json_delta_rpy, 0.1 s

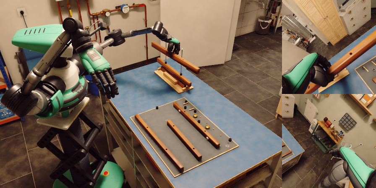R 431 -321 594, 0 0 -100, 88 -48 0, 96, tips 15 -12 123, 21 106 124, 4 106 125, -13 107 122, -28 104 102. L 523 479 320, 1 1 -100, -72 -69 -1, 17, tips 15 -29 124, 21 -62 126, 4 -61 125, -13 -60 122, -27 -58 109. Base. Camera 797 -997 1096, -26 77 -58, 95 29 -5

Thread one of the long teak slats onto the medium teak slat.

{"left": {"position": {"x": -3.4, "y": 20.7, "z": 10.4}, "grip": 0.02}}
